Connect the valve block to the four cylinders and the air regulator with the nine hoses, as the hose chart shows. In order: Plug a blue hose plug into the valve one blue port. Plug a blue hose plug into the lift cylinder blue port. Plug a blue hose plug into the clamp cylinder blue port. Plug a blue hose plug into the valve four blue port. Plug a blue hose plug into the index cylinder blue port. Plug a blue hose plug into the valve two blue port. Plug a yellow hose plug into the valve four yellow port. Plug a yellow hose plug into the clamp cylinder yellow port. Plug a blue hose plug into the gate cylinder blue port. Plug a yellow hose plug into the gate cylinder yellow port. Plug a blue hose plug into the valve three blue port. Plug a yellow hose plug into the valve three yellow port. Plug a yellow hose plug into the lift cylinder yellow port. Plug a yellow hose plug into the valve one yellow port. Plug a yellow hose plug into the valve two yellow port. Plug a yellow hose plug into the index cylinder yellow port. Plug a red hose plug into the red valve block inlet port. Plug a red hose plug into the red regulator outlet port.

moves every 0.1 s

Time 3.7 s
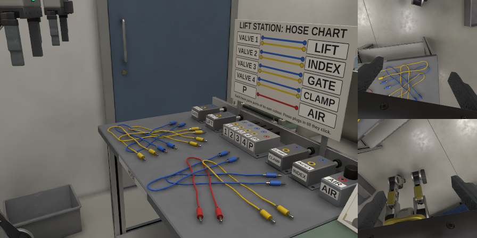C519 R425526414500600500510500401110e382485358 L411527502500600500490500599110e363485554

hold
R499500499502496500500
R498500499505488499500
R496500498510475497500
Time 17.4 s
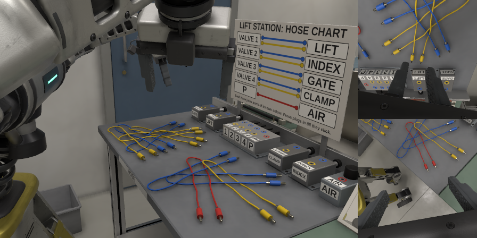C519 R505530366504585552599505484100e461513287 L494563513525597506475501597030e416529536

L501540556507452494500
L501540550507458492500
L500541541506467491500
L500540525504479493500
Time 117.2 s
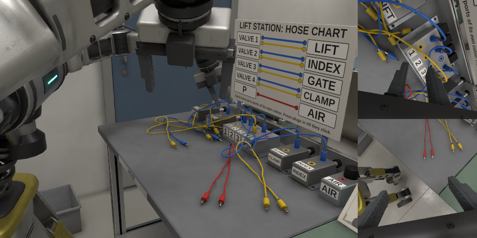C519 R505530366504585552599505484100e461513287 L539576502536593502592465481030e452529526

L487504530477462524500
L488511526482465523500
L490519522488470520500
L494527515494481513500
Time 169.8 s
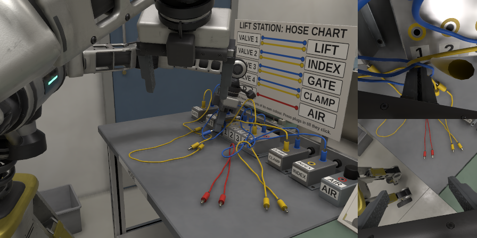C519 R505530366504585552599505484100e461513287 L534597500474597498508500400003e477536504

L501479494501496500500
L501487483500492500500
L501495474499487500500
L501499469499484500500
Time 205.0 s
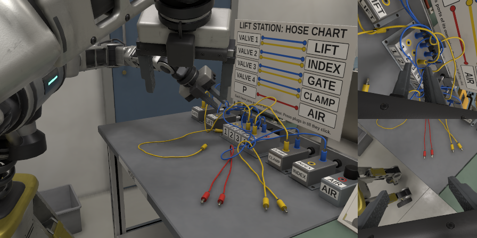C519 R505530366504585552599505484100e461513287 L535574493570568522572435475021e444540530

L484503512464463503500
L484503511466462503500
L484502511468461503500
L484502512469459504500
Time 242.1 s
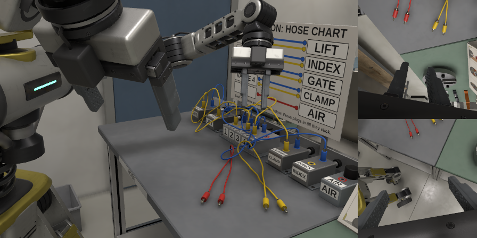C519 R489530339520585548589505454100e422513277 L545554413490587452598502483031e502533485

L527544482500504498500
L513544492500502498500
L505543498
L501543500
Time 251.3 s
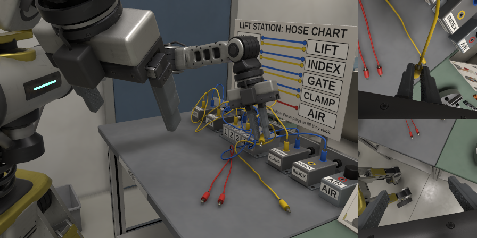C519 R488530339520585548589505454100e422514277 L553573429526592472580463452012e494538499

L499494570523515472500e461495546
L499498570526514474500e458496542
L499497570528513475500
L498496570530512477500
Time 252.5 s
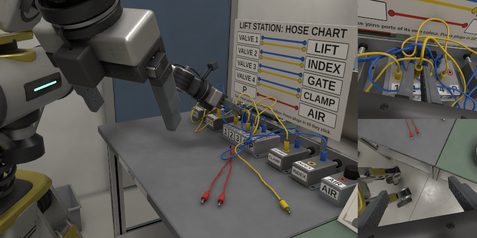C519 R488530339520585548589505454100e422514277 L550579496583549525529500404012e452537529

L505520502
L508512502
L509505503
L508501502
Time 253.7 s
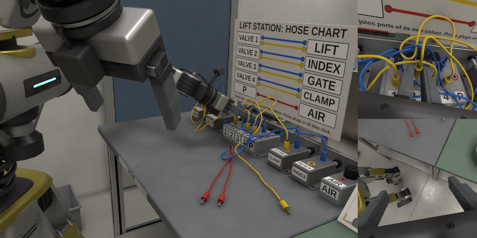C519 R488530339520585548589505454100e422513277 L555582497583549525529499404012e456537528

L501486500
L503490501
L506496503
L507499503
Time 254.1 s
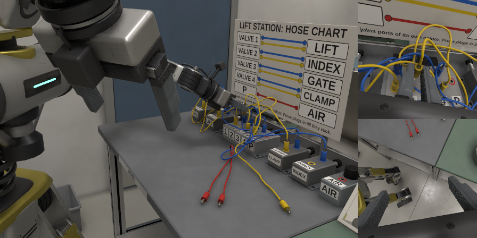C519 R488530339520585548589505454100e422513277 L557579498583549525529499404012e456537528

L505501502
L503506501
L501513500
L500519500
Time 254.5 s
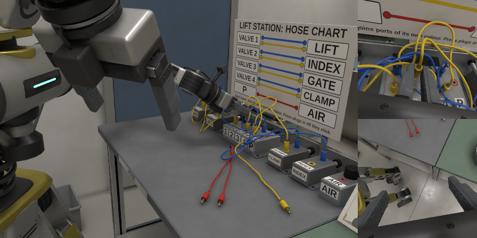C519 R488530339520585548589505454100e422513277 L558582498583549525529499404012e457537528

L499521500
L499514500
L499506499
L496501498
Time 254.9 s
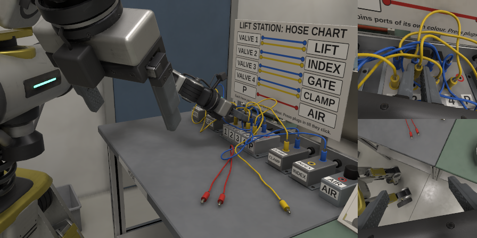C519 R488530339520585548589505454100e422513277 L558587498583549525529500404012e458538527

L491500496
L487500496500500501500
L485500495
L485500495
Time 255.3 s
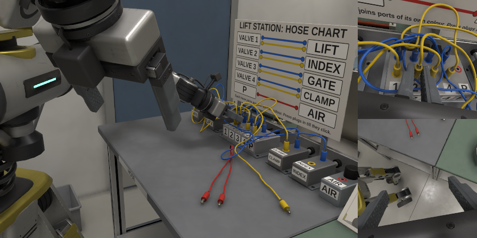C519 R488530339520585548589505454100e422513277 L552587496583550525529500404012e455538528

L485500495
L485500495
L487500496
L492500497
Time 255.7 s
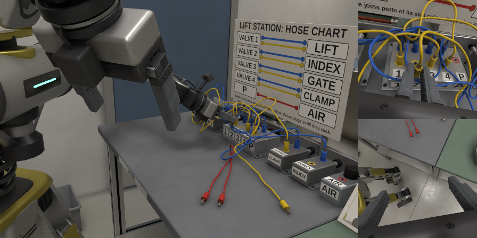C519 R488530339520585548589505454100e422513277 L546587494583550525529500404012e453537529

L496498499
L499490499
L500482500
L501480500
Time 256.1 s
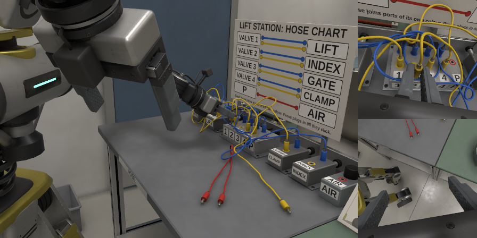C519 R488530339520585548589505454100e422513277 L546582494583550525529500404012e451536529

L504483501
L512490504
L518496507
L520501507
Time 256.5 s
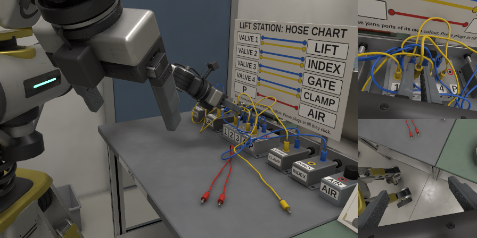C519 R488530339520585548589505454100e422513277 L551578496583550525529500404012e452536529

L518503506
L511509504
L504514501
L500514500
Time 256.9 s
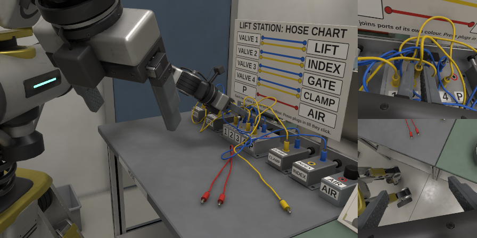C519 R488530339520585548589505454100e422513277 L555583497583550525529500404012e455537528

L500511500
L500506500
L500502500
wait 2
L499501500
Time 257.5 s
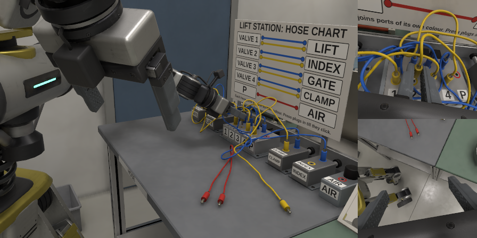C519 R488530339520585548589505454100e422513277 L555585497583550525529500404012e456538528

L499503500
L500504500
L500505500
L500506500
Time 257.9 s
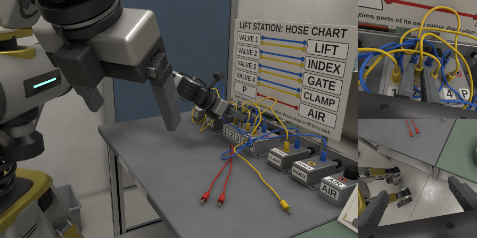C519 R488530339520585548589505454100e422513277 L555587497583550525529500404012e456538528

L500506500
L500506500
L500506500
L500508500
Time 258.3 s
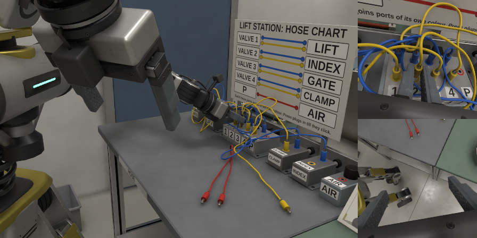C519 R488530339520585548589505454100e422513277 L555588497583549525529500404012e457538527

L500509500
L500510500
L500509500500501502500
L500511500
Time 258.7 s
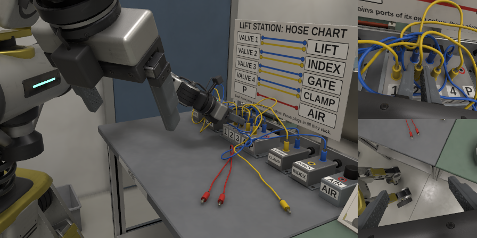C519 R488530339520585548589505454100e422513277 L555590497584549525529500404012e457539527

L500513500499500503500
L499515500
L499517500499500504500
L499517500
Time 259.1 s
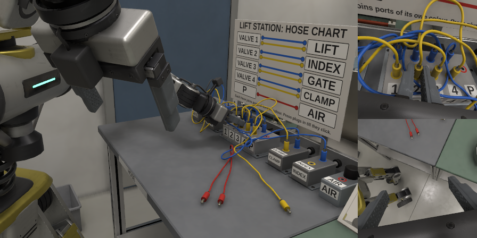C519 R488530338520585548589505454100e422513277 L555591497584548525529500404012e457539527

L501501501500500500500
hold
hold
hold
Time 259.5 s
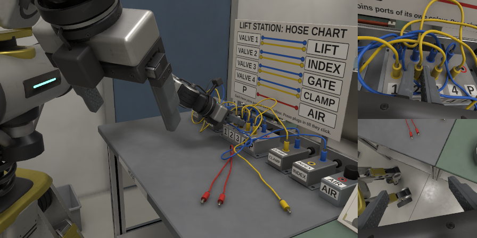C519 R488530339520585548589505454100e422513277 L555591497584548525529500404012e457539527

hold
hold
L500501500
hold
hold
hold
L500500500
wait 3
L500500500500500500510
L500500500500500500509
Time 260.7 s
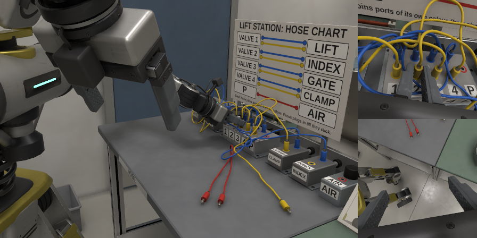C519 R488530339520585548589505454100e422513277 L555591497584548525529500404022e457539527

hold
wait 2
L496498499
L491495498
L484487496
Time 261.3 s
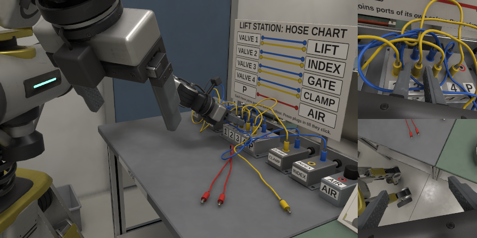C519 R489530339520585548589505454100e422513277 L553590497584548525529500404021e456538528

L478479494
L476471492
L477467492499500501500
L484471489496499502500
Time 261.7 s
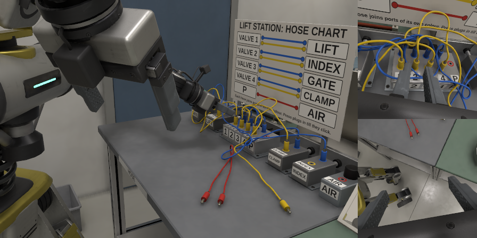C519 R488530339520585548589505454100e422513277 L543579494584549525529500404021e448534530

L494478484492499502500
L505489471483497505500
L512498458473494508509
L515503447467490512500
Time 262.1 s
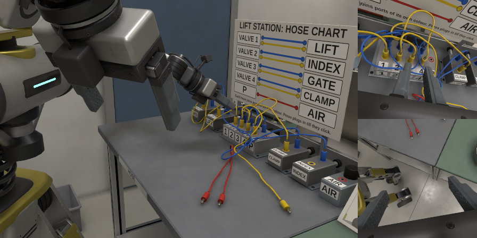C519 R488530339520585548589505454100e422513277 L544573482579560515534479409023e454535528

L515504440464488515500
L516504436464486517500e551508475
L515503436465484519500
L515502437467483522500
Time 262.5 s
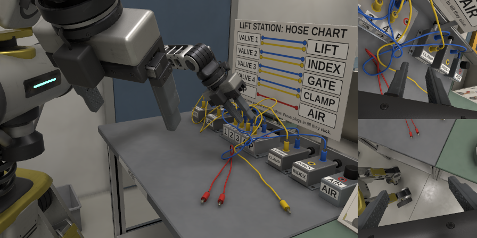C519 R488530339520585548589505454100e422513277 L551574456560580493560449439030e476539518

L514502437469482524500
L514502437472481526500
L514502437474480527500
L513501438477480528500
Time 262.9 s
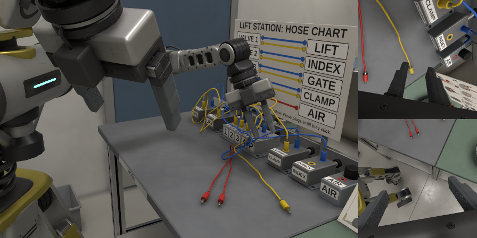C519 R488530339520585548589505454100e422513277 L557575429532589469590461481030e494543499

L512501441480481529500
L510509452485484525500
L508520465490488519500
L505531480495493511500e505511479
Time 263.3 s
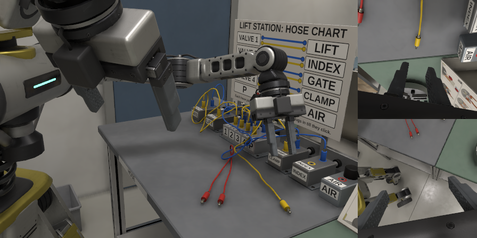C519 R488530339520585548589505454100e422513277 L561579407508588453599496509030e503547479

L503537491498497505500e499513492
L501535499
L500528501
R500500500 L500516501
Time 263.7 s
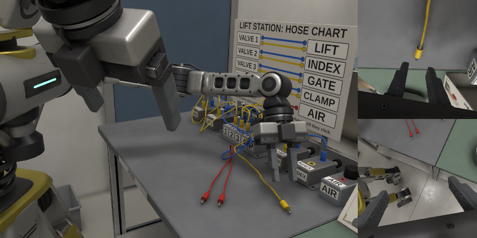C519 R488530339520585548589505454100e422513277 L561593405505588452599501512030e503552476

hold
hold
hold
L500500499
L501502497
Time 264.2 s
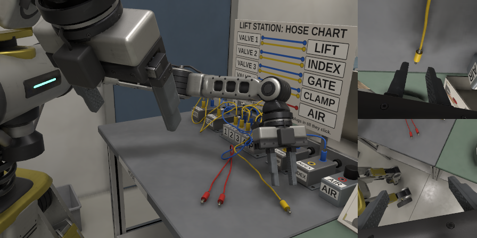C519 R488530339520585548589505454100e422513277 L562595405505588452599501512030e502553476

L501508495500500499500
L501515494
L500520493
L500520494
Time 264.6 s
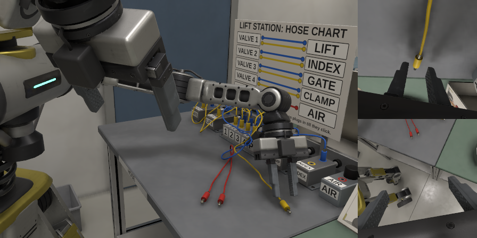C519 R488530339520585548589505454100e422513277 L562601402506588452599500512030e502555474

L500517496
L501512499
L501506500
hold
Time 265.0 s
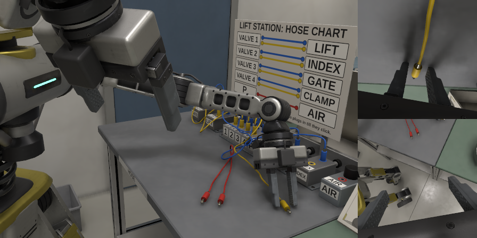C519 R488530339520585548589505454100e422513277 L562606402506588452599500512030e502558473

hold
L500500500499500500470
hold
hold
hold
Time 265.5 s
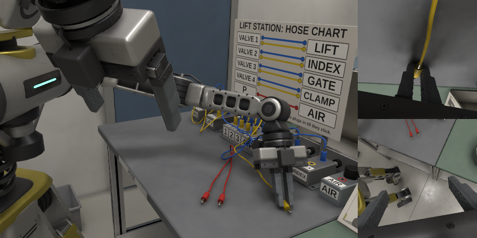C519 R488530339520585548589505454100e422513277 L562606402506587451599500512012e502558473

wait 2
L500494500
L500487500
L500476500
L500466500501501498500
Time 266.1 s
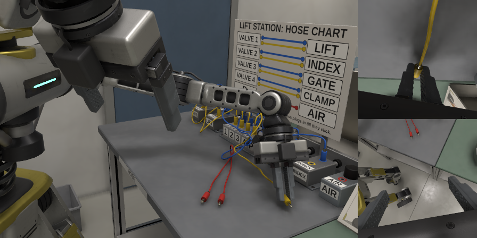C519 R489530339520585548589505454100e422513277 L562600402506587451599500512012e502556474

L502460502503506492500
L504459504505511485500e503477510
L510459509509518475500
L516460514514524466500
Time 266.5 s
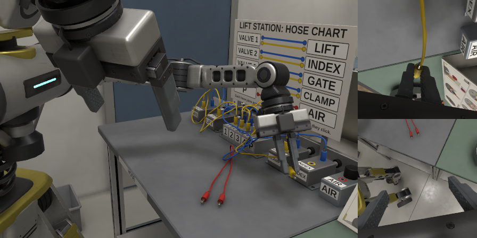C519 R489530339520585548589505454100e422513277 L564583404519588456597477495012e503547478

L520466519519527463500
L521474521524527463500
L522485522528527465500
L522493522531526466500
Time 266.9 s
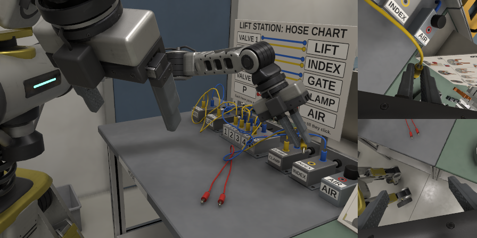C519 R488530339520585548589505454100e422513277 L573572412551581471562443447012e502540484

L522497523534524468500
L521498522537521471500
L520499521539518474500e498492505
L518503521539515477500
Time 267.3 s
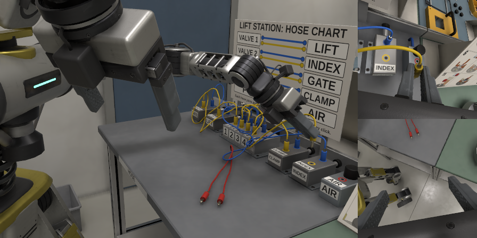C519 R488530339520585548589505454100e422513277 L582571422577563490516467407012e501538488

L514510517531511483500
L510518512521507489500
L505522506511503495500
L502523502504500498500
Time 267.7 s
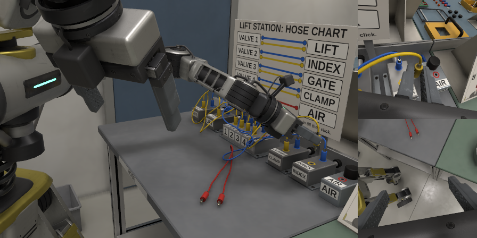C519 R489530339520585548589505454100e422513277 L587577427587550500501499400012e501540487

L501522503
L501520505500500500500
L502512508
L502504509
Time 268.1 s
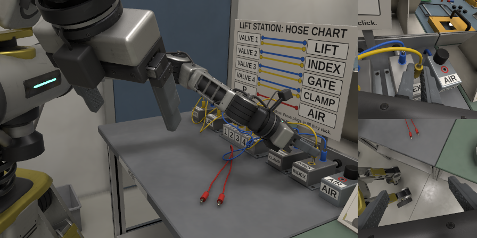C519 R489530339520585548589505454100e422513277 L587585429587550501501500400012e500544487

L502501508
L501500506
L501500503
hold
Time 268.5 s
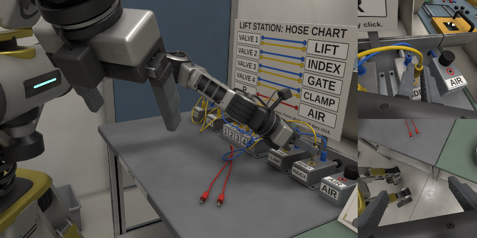C519 R488530339520585548589505454100e422513277 L588585432587550501501499400012e499543489

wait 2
L500501500
L500503500
L500504501501500500500
L500505500
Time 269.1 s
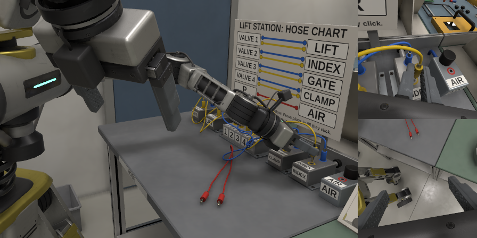C519 R488530339520585548589505454100e422513277 L588586432587550501501500400012e500544489

L500506500
L500506500
L500505500
L500506500
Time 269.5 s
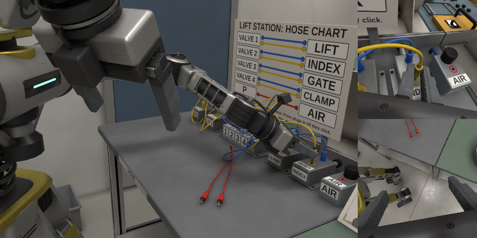C519 R488530339520585548589505454100e422513277 L588588432587549501501500400012e500545489

L500508500
L500510500500500501500
L500510500500500502500
L500511500
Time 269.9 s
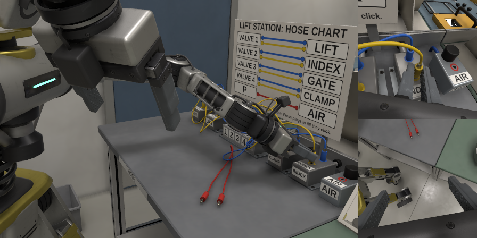C519 R488530339520585548589505454100e422513277 L588590432587549501501500400012e499546488

L500511500500500502500
L499513500500500503500
L499515500
L499517500
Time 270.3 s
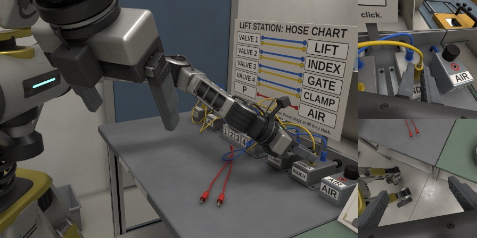C519 R488530339520585548589505454100e422513277 L588590432587549502502500400012e500546488

L499518500500500504500
L498517500
L498519500500500505500
L498521500
